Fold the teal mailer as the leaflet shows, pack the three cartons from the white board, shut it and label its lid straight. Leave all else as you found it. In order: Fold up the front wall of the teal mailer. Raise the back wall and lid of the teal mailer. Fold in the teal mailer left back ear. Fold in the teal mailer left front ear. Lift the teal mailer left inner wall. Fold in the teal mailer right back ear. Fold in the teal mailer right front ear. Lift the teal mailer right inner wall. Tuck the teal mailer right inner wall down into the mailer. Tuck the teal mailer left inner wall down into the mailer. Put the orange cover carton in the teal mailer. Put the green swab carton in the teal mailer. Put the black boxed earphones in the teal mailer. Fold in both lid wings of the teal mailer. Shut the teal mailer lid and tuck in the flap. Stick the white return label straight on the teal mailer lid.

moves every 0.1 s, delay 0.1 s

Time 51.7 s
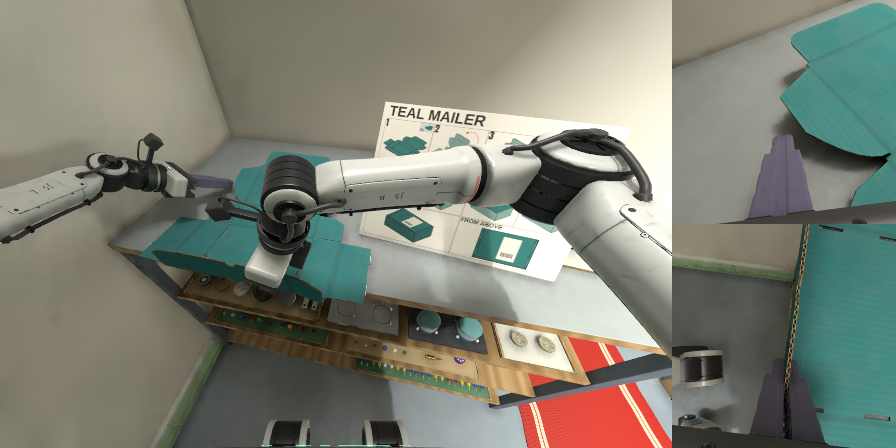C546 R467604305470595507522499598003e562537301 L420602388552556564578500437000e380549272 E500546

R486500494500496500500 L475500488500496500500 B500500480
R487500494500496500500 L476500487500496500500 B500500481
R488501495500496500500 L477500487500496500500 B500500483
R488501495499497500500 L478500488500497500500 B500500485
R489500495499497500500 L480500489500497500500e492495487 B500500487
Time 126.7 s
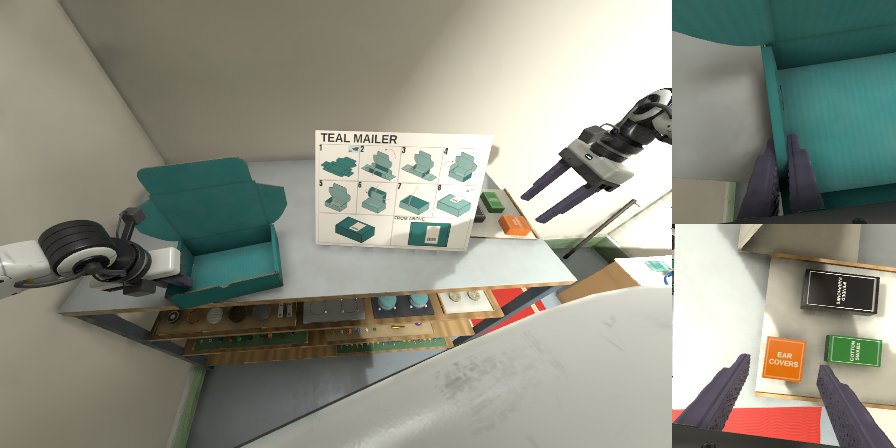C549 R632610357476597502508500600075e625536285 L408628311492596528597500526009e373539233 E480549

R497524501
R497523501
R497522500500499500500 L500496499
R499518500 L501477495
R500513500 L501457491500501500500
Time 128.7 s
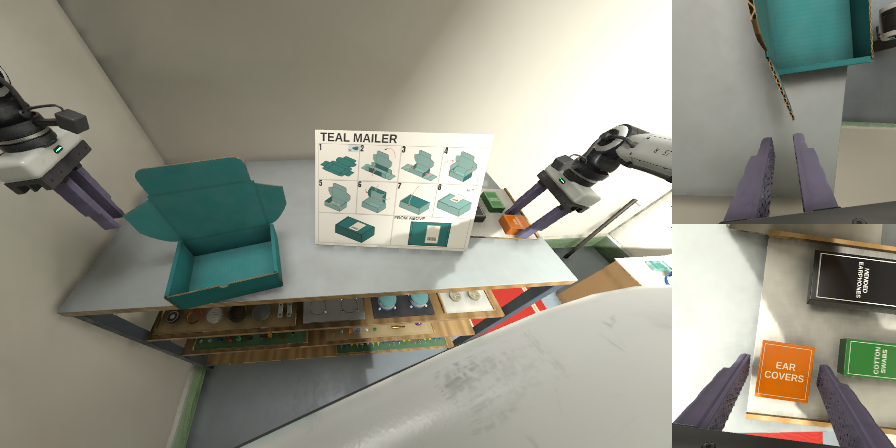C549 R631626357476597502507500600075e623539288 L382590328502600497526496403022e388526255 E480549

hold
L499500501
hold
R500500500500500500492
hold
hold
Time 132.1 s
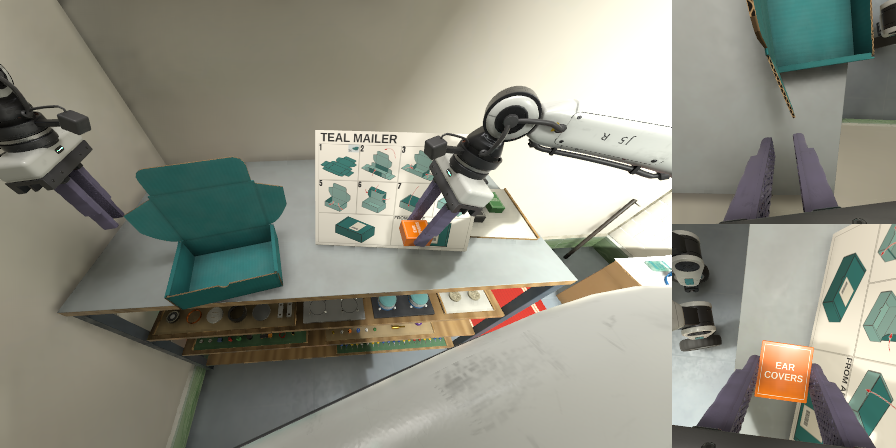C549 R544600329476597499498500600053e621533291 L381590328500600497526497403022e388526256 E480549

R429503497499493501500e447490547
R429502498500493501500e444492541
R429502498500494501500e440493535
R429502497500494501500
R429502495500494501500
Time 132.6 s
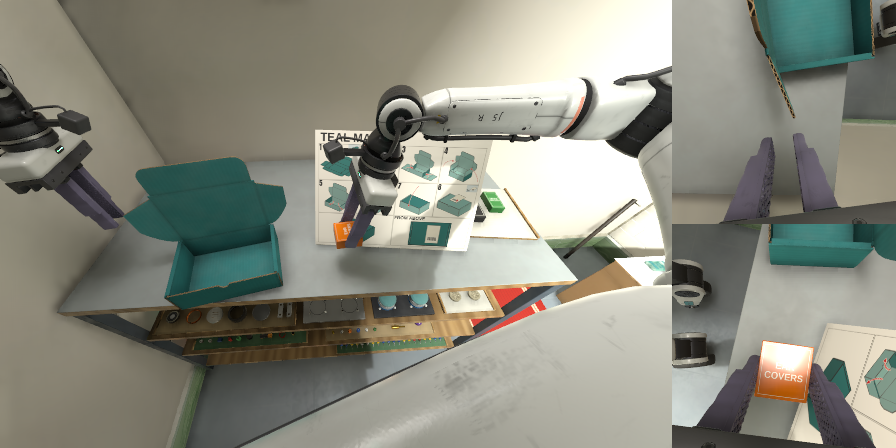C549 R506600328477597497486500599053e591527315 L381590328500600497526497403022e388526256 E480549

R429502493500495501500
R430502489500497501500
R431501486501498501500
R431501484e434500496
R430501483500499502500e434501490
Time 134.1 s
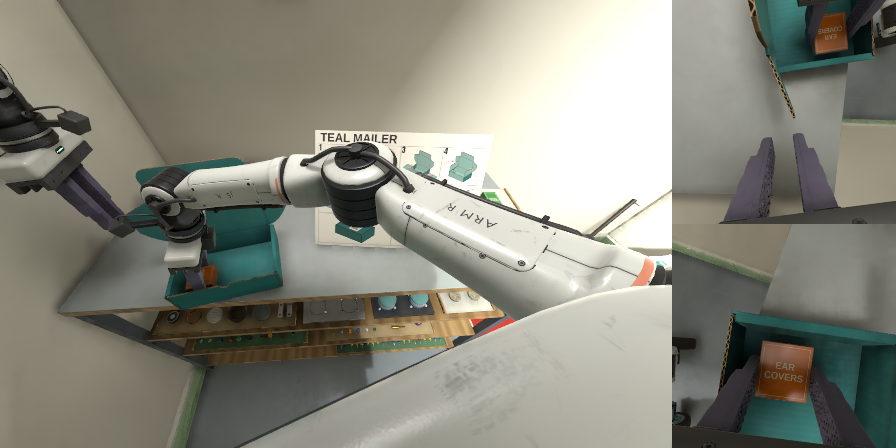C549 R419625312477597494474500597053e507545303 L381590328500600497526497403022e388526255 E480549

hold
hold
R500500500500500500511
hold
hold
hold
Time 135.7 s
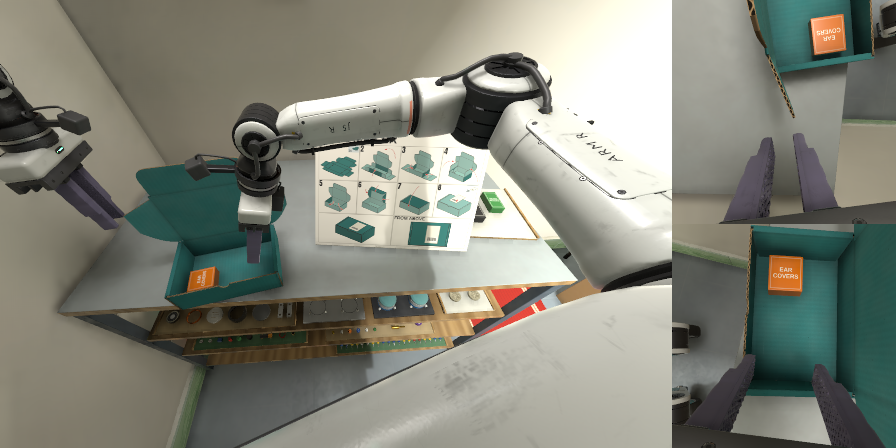C549 R458602322472596498486498599064e552527322 L381590328501600497526496403022e388526256 E480549

R575499513499508500500
R576500508499509499500
R576500504499511499500e569501473
R576500502499512498500e566502466
R576500500499512498500e564507458
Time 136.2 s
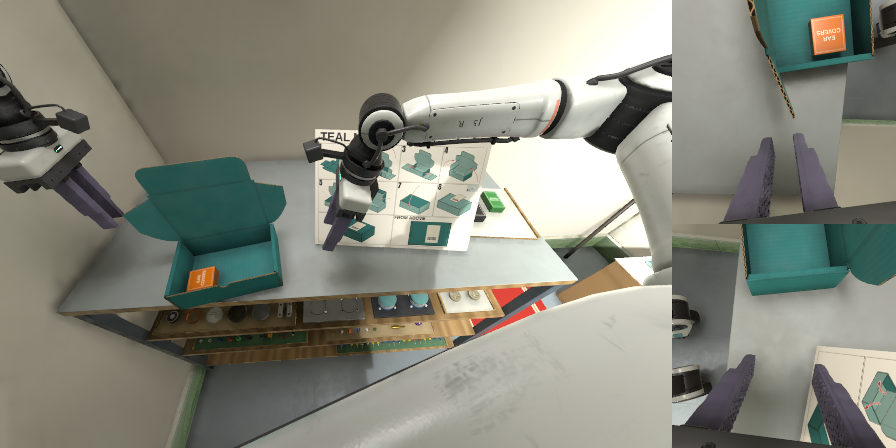C549 R499601328470595501502499600064e593527314 L381590328501600497526496403022e389526256 E480549

R576501500499512498500e558510452
R576501501499513498500
R576501500499513498500
R576501501499514499500
R576502503500516500500
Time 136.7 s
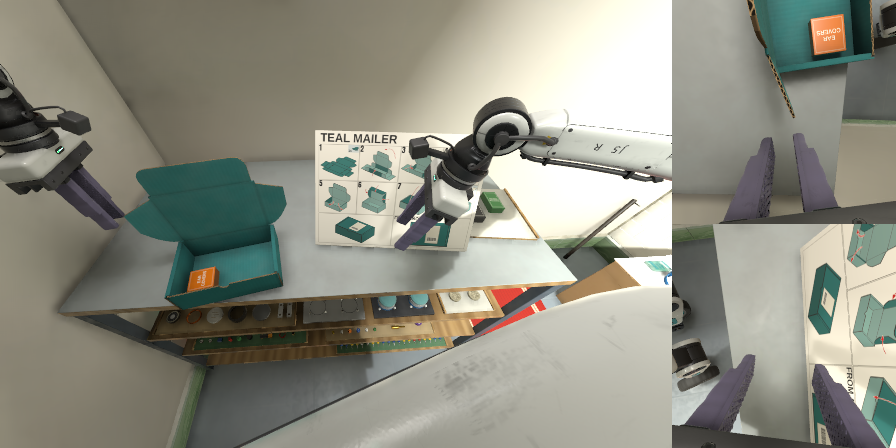C549 R540601329472596508526500597064e624534286 L381590328501600497526496403022e388526256 E480549

R576503504500518500500e521519438
R577504504500520500500
R577504505500520500500
R577505505500520500500e503510460
R576505505500521500500e501509466
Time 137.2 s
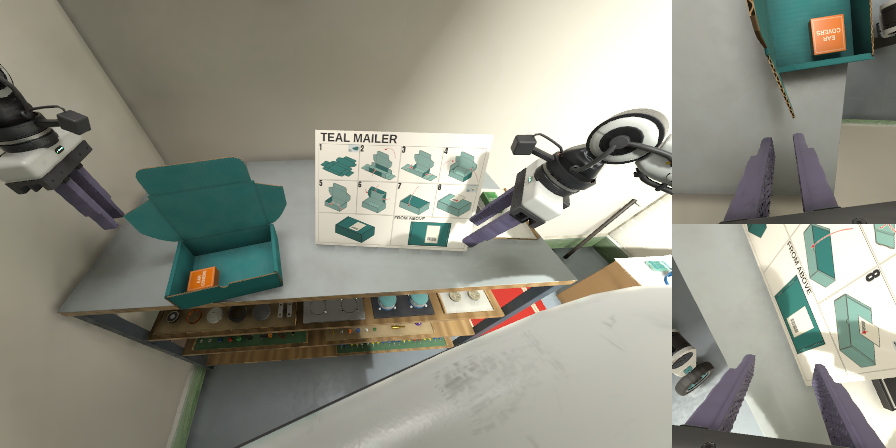C549 R581602331474595518557500582064e635543253 L381590328501600497526497403022e388526256 E480549

R576504506500521500500e499509476
R569504517500523500500e500502492
R552506539501527500500e501493519
R534508559501530499500e499491543
R521508569500531499500
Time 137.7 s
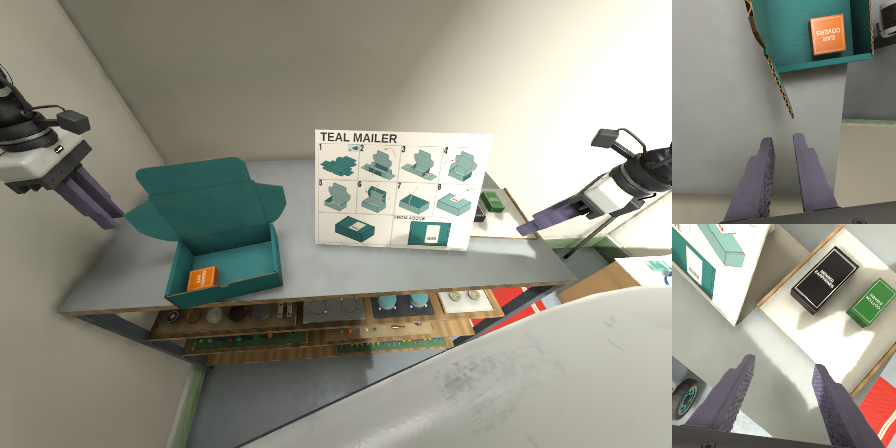C549 R618603341482594528586501551064e635545247 L381590328500600497526497403022e388526256 E480549

R515507573501531499500
R512508575501530499500
R509506561501524498500
R504503531501513498500
R502501508
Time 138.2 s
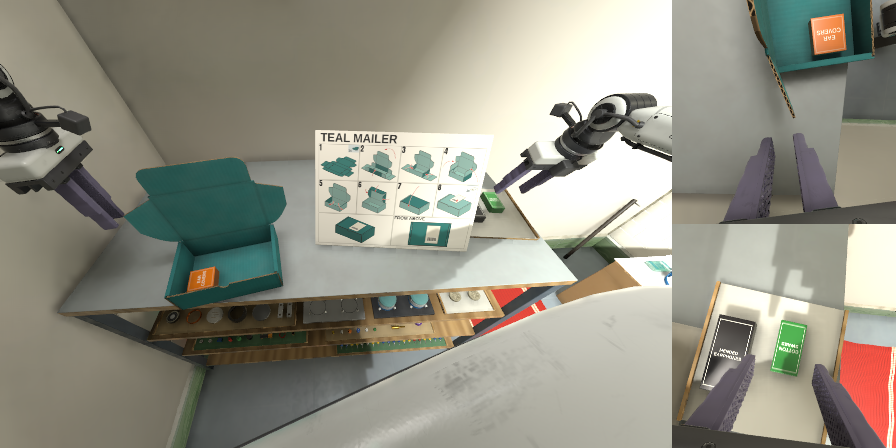C549 R626608378499594533600501500064e627536280 L381590328500600497526497403022e389526255 E480549

hold
hold
hold
R500510502501500500496
R500520504
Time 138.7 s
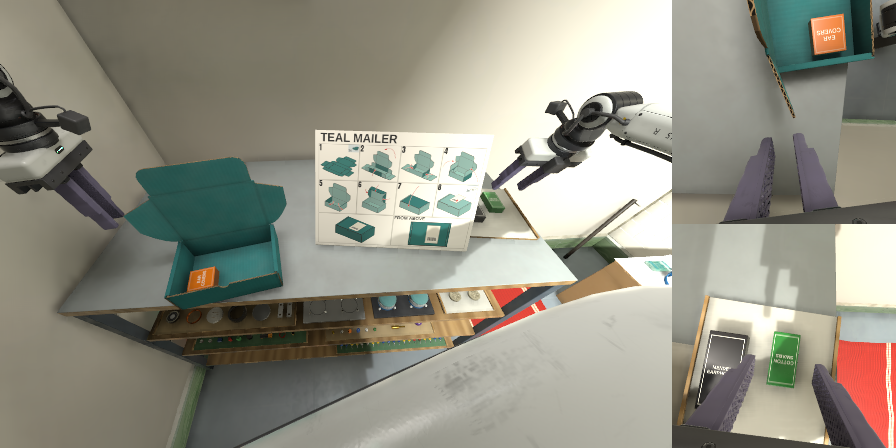C549 R626608380501594534600500496064e626536282 L381590328501600497526497403022e389526256 E480549

R500525505
R500524506500500499500
R500523506
R500522505
R501518503
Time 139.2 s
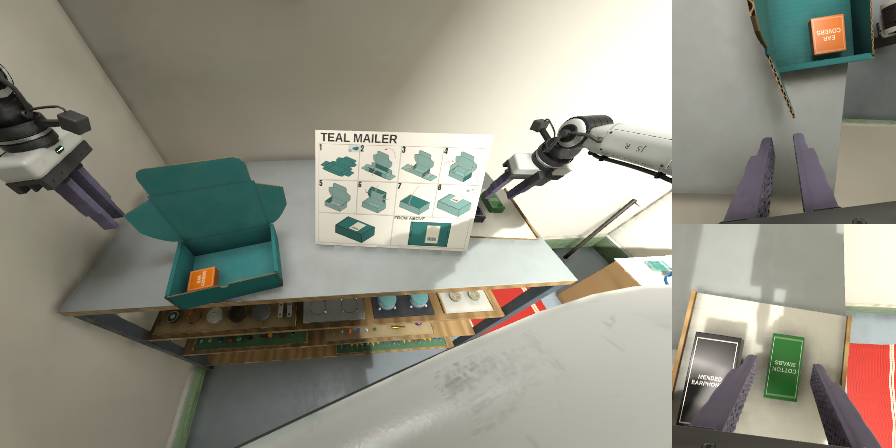C549 R626620383502594534600500496060e624537287 L381590328501600497526497403022e389526256 E480549

R500513501
R500507500
R500502500
hold
hold
R500500500500500500492
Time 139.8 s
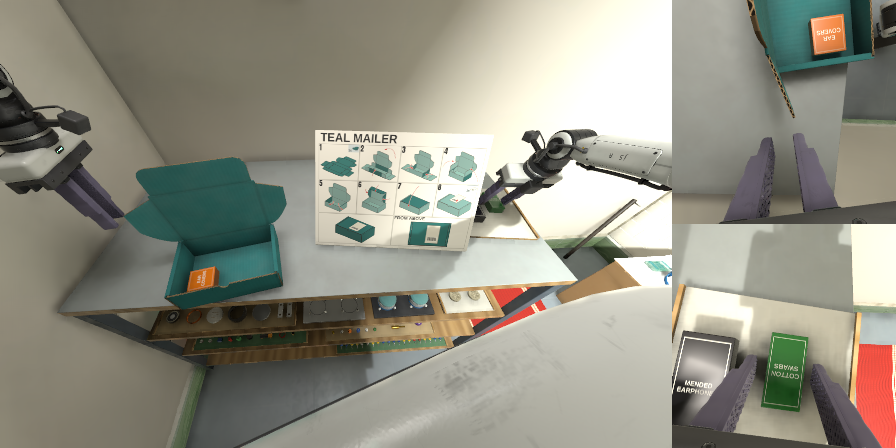C549 R626626383502594534600500496060e622538289 L381590328501600497526497403022e388526256 E480549

hold
hold
hold
R500500500500500500492
hold
R500500500500500500492
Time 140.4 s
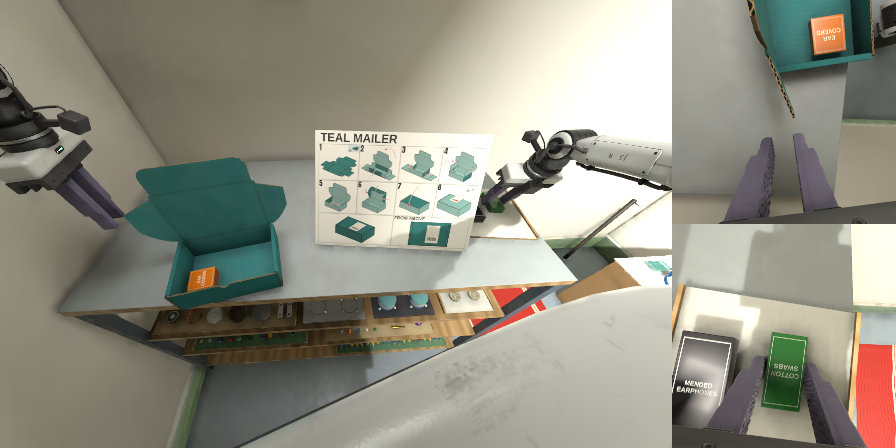C549 R626626383502594534600500496044e622538289 L381590328501600497526497403022e388526256 E480549

hold
R500500500500500500492
hold
R500500500500500500492
hold
R499486495500499500500
R498461486500497500500
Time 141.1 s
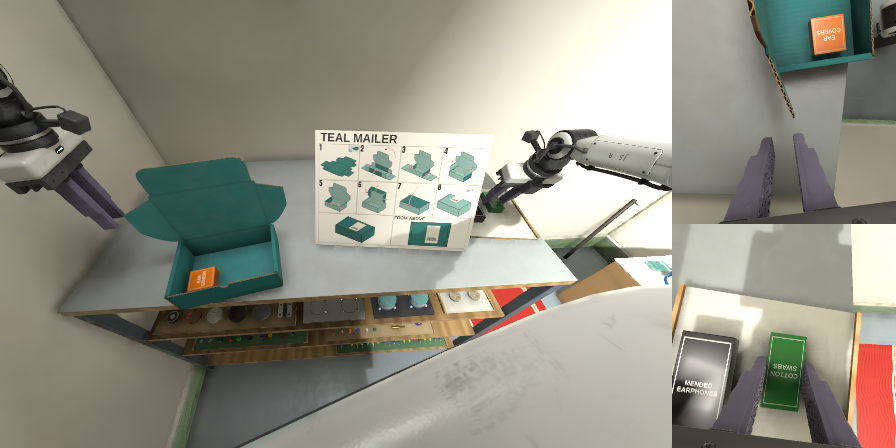C549 R626626383502594534600500496038e622538289 L381590328501600497526497403022e388526256 E480549

R497453470500492500500
R495467450500484501500
R493482439500478501500e521514437
R492488434499476500500e514520438
R491491433498476500500e508517440
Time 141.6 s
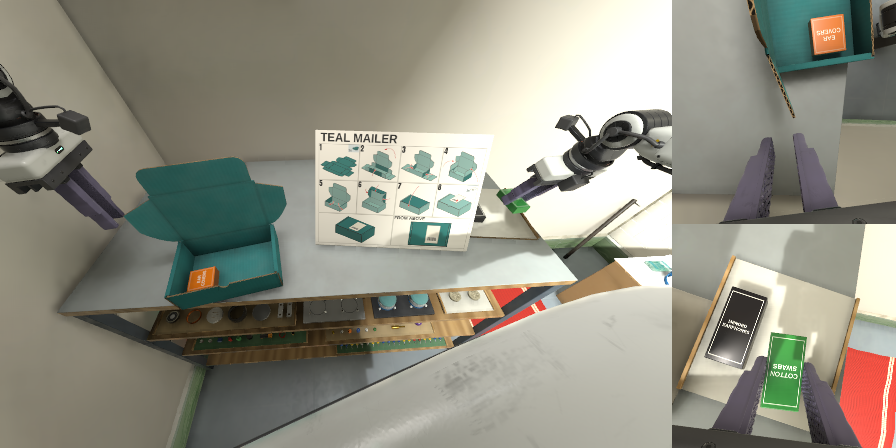C549 R625609367496593535599499513038e633540265 L381590328501600497526496403022e389526256 E480549

R490492434498475501500e502514445
R479492441498475500500
R460492457499475500500
R445495473498477500500e500500493
R437496488497479499500e502499515
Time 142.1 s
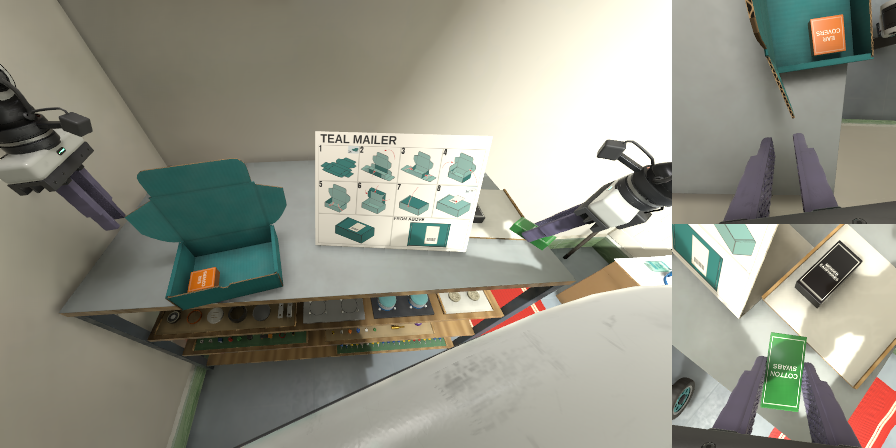C549 R613604332481594529580498559038e634547238 L381591328501600497526497403022e388526256 E480549

R433497495497481499500
R432497497498481500500
R431497497499481500500
R432497498499482500500
R433497498499483500500
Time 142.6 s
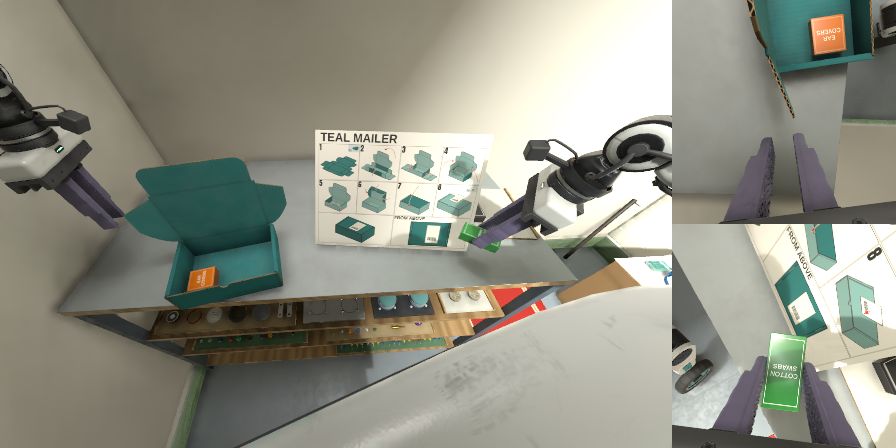C549 R577602328475595517553499585038e635542253 L381590328500600497526497403022e388526256 E480549

R432497497499483500500
R432498498500484500500
R433499499500486501500
R433500500500488502500e466484555
R433500500500489503500e460482552
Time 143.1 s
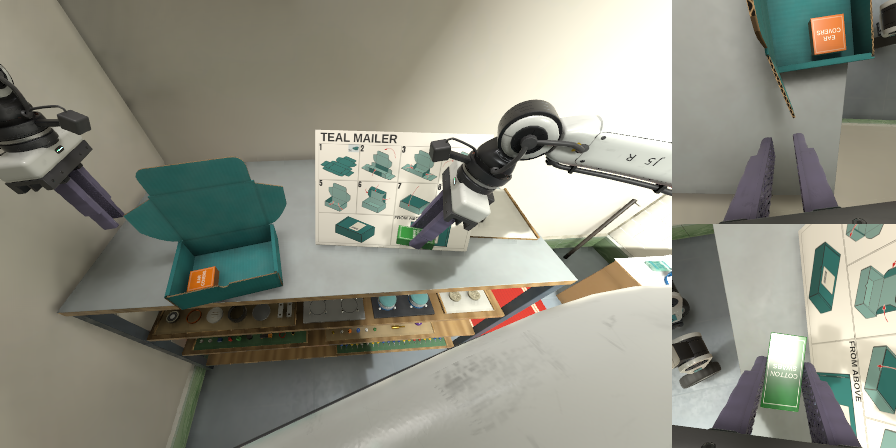C549 R540600326472596508525499597038e625535285 L381590328500600497526497403022e389526256 E480549

R433499501501490503500
R433500501501490503500
R433501501501489502500
R433501501500489502500
R432500499500490503500
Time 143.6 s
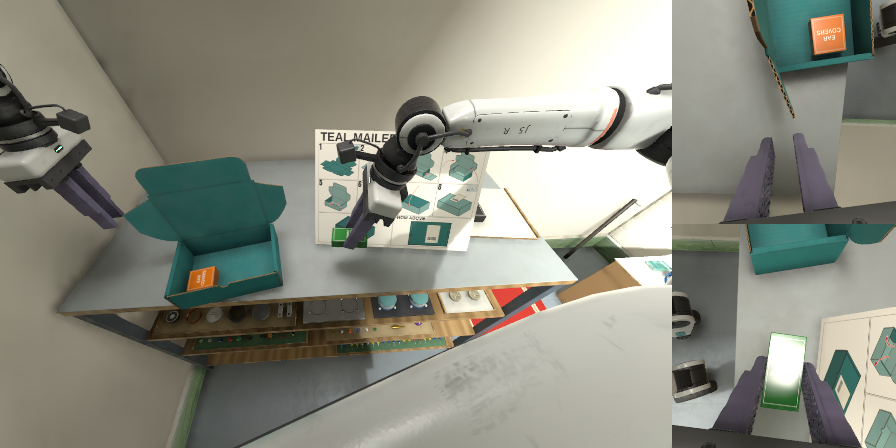C549 R503601326469595501504500600038e598528312 L381590328500600497526497403022e388526256 E480549

R433500496501490502500e441497521
R434501494501490502500e439497515
R434501491501490502500e436503510
R435505489501491501500e438507504
R438512489501491501500 Le500499499
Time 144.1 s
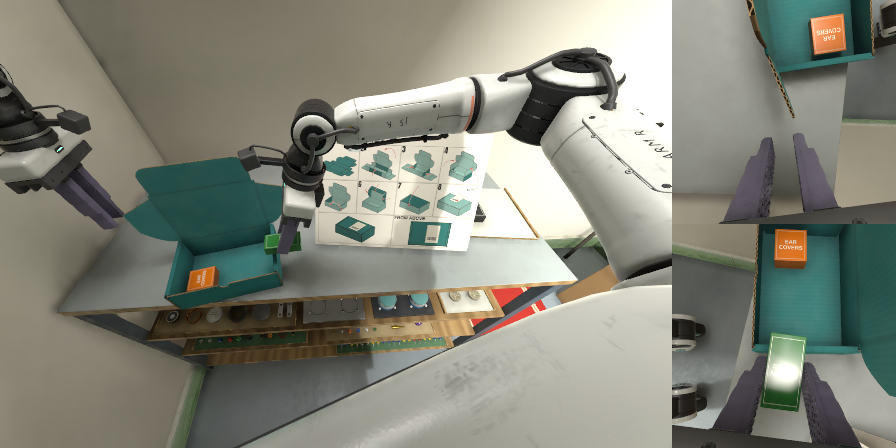C549 R466602322467594494484500599038e563528322 L381590328500600497526497403022e389526256 E480549

R453528492500493501500
R475548497
R492554501501499502500
R499541503
R501525503
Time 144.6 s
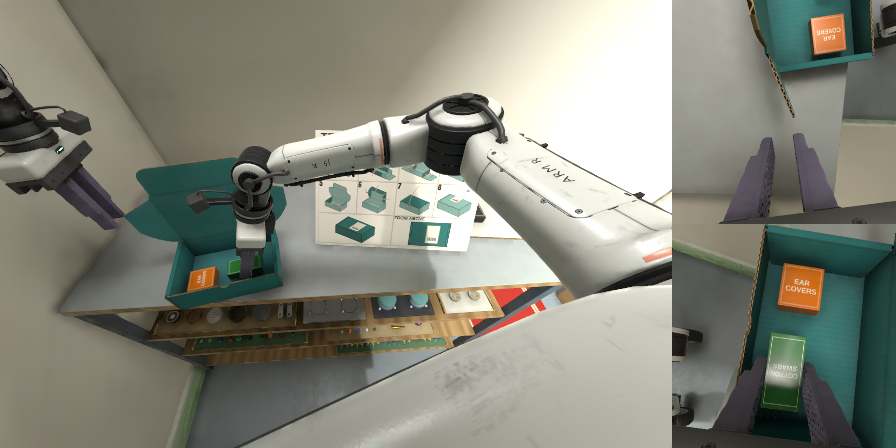C549 R445620317468594491474500596038e541539321 L381590328501600497526497403022e389526256 E480549

R501514502
R501508501
hold
hold
hold
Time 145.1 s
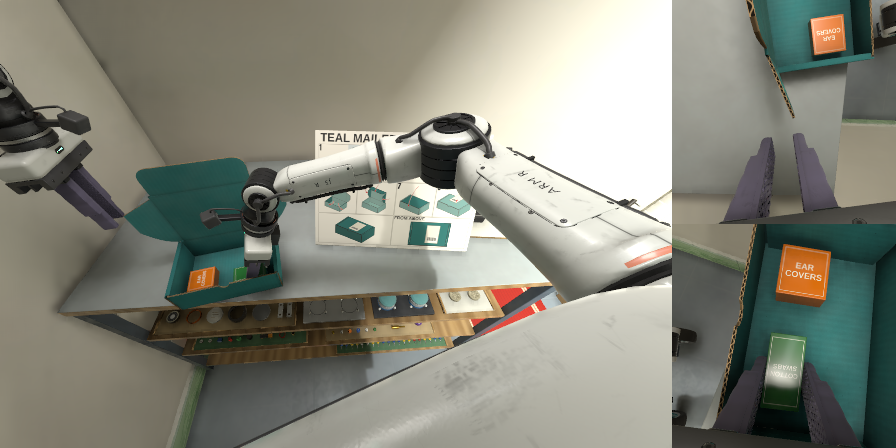C549 R446628318467594491474499596038e540544321 L381590328501600497526497403022e388526256 E480549

R500502501500500499511
hold
hold
R501502501500501500500
hold
hold
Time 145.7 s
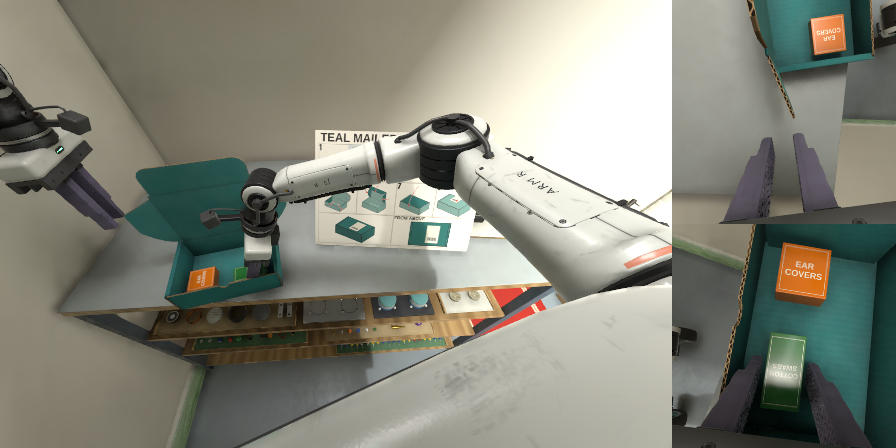C549 R446628318467594491474500596049e540544320 L381590328501600497526497403022e389526256 E480549

R501483500
R503453501
R518441504
R540453508500501498500
R558470513500502497500
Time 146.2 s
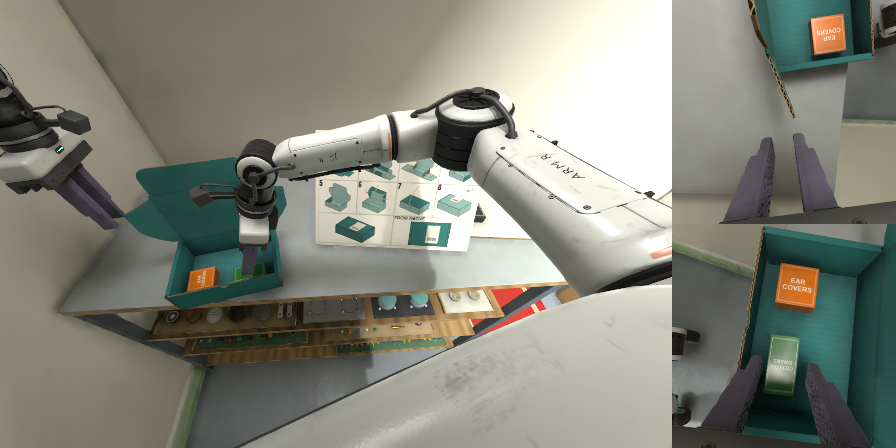C549 R449612319467594492474499597049e546535322 L381590328501600497526497403022e389526256 E480549

R567484515500503497500
R572492514500504497500e564490493
R574496510500505497500
R574497506500506497500
R575499503499506498500
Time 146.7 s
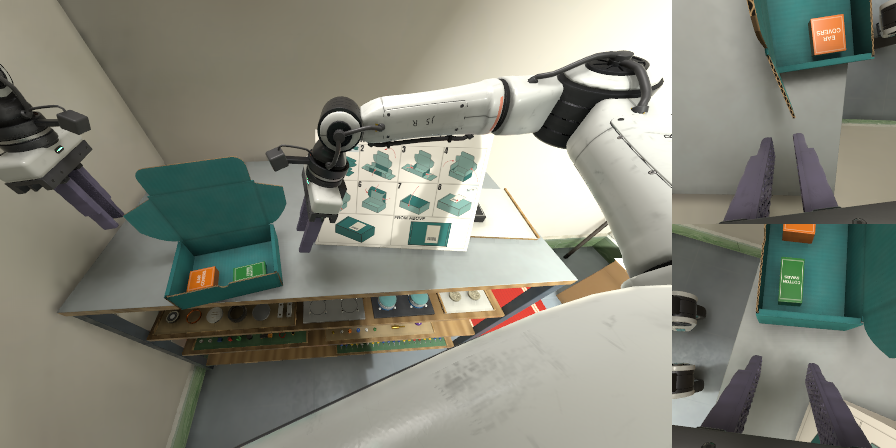C549 R485602326470595496481499598049e579528320 L381590328501600497526496403022e389526256 E480549

R575500500499507499500
R575501499499508498500
R575500499499508498500e557505451
R575500499500508498500
R575501499500507499500
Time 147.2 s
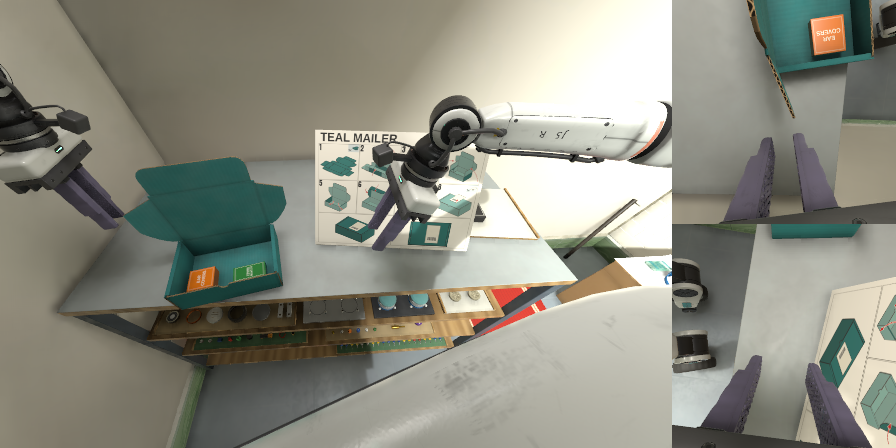C549 R525601327471596499495499600049e614531299 L381590328501600497526496403022e389526256 E480549

R575502500499505499500
R575502501499504499500
R575503503499502500500
R576504503e512512456
R576503504500500500500e508511463
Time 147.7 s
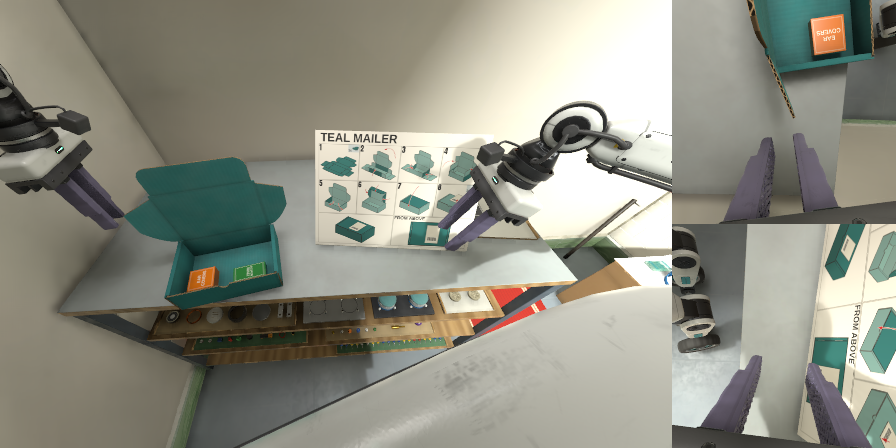C549 R566602327470596502504499600049e633539267 L381590328501600497526497403022e389526256 E480549

R575503504500500500500e504509474
R575504503499500500500
R573504507500500501500
R571504513500500501500
R550503530500500501500
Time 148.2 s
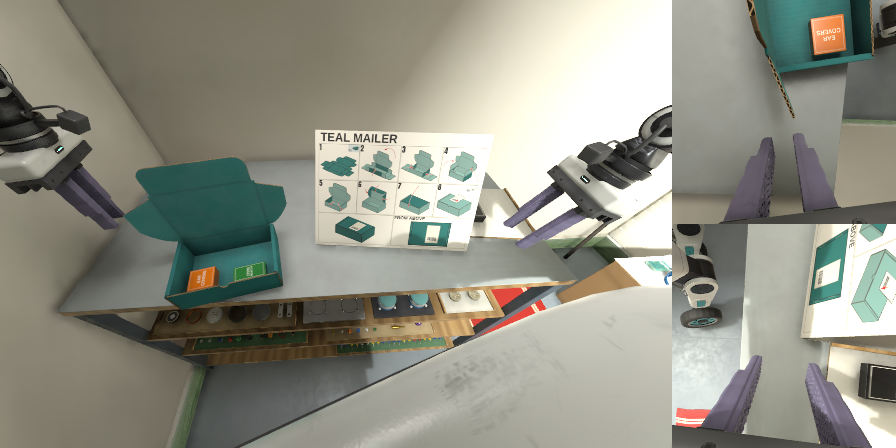C549 R606603330467595502504499600049e635542254 L381590328501600497526497403022e389526256 E480549

R516503553500500501500
R492503566500500501500
R484503566500500501500
R486502555500500501500
R492502531501500500500e479494533
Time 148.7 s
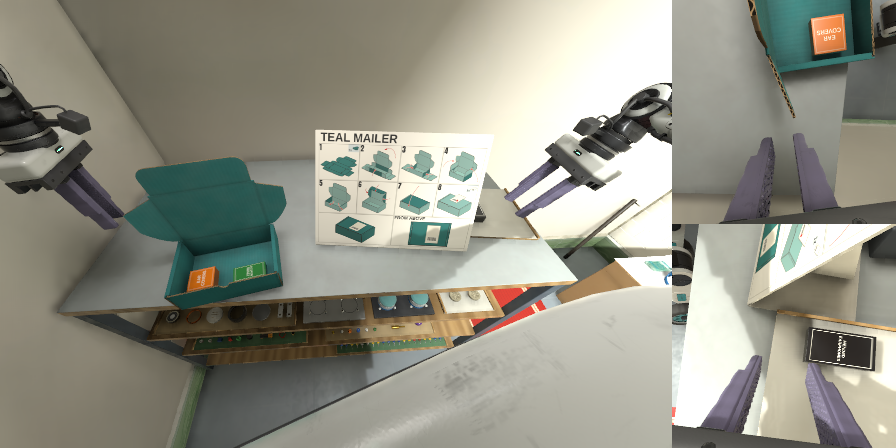C549 R614604357463593501504500600049e626536283 L381590328500600497526497403022e389526255 E480549

R498501510
hold
hold
R500501501
hold
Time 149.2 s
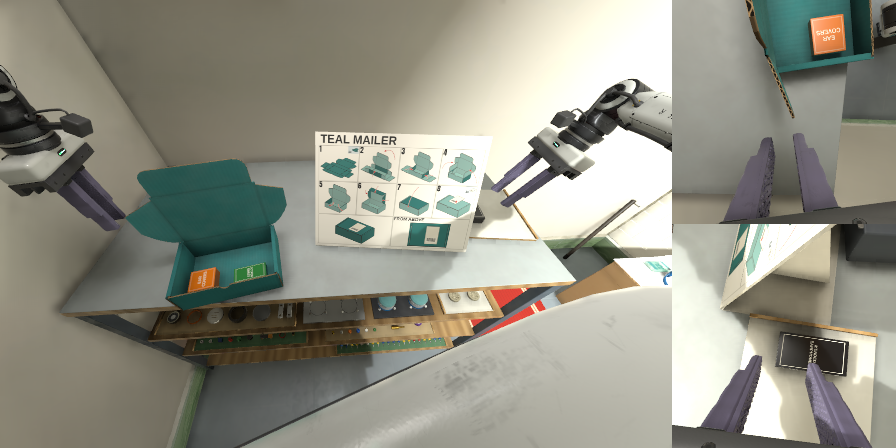C549 R612605365463593502504500600049e621535291 L381591328500600497526497403022e388526256 E480549

hold
R500500501
hold
hold
hold
R498504506500500500540
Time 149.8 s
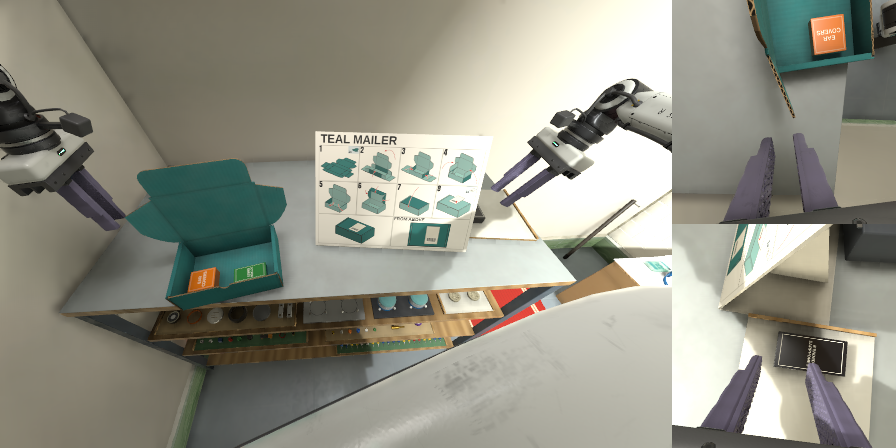C549 R612606366463593502504499600049e621535291 L381591328501600497526497403022e388526256 E480549

R495507512500500500540
R493508515499500500540
R493508515500500500540
R494509513500500500540
R495510512500500500540
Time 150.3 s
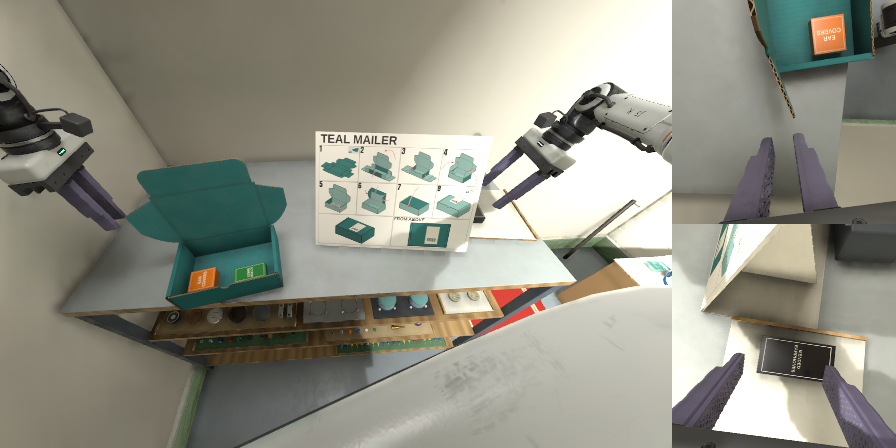C549 R609609372462593502504500600098e614537299 L381591328500600497526497403022e388526256 E480549

R495512511
R495515508
R496516504
R498517501
R497521501
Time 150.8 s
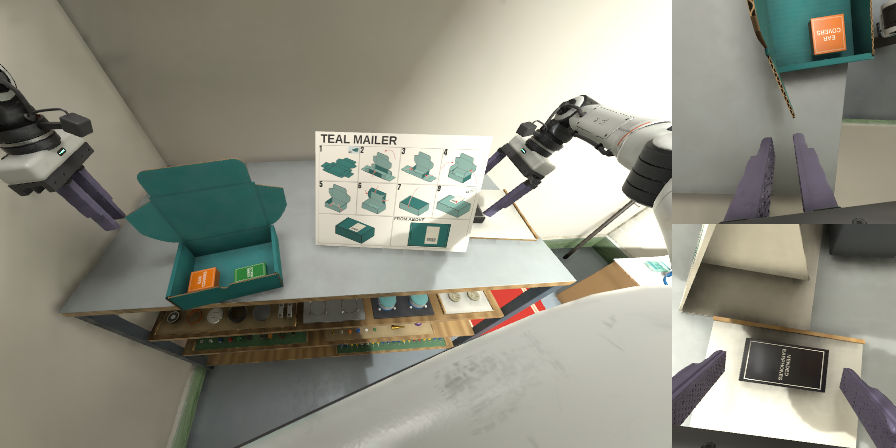C549 R607616376462593501504500600127e607541306 L381591328500600497526497403022e388526256 E480549

R497524501
R497521500
R498514500
R499507500
hold
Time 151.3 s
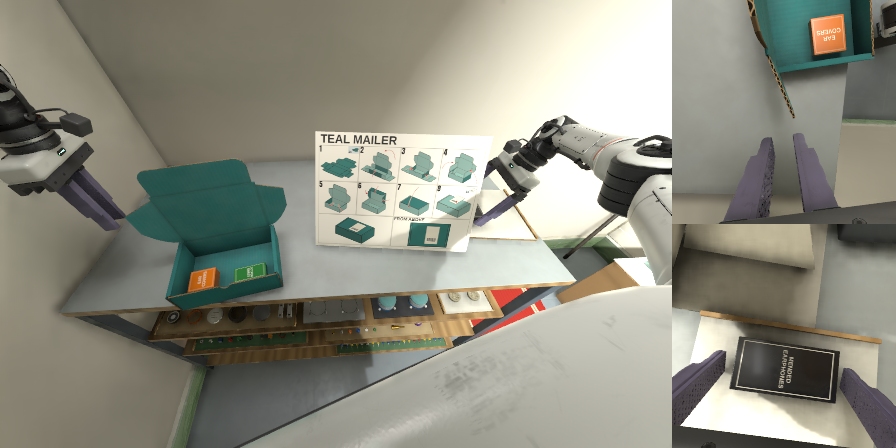C549 R605627376462593501504500600127e603547307 L381591328501600497526497403022e388526256 E480549

hold
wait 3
R500499500
hold
hold
hold
